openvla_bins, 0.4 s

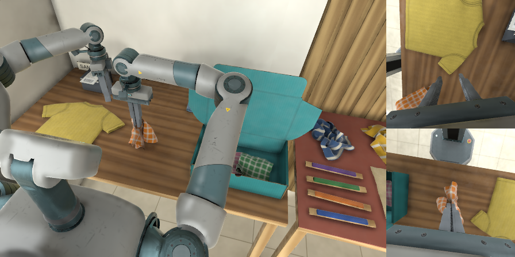R -211 -21 975, -3 71 71, -97 -19 15, 2. L -360 -144 1105, 6 80 59, -9 -59 80, 53. Base. Camera 840, 3 -71 -70

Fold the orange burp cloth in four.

128 128 128 128 128 128 10 141 124 127 117 167 149 106 128 128 128
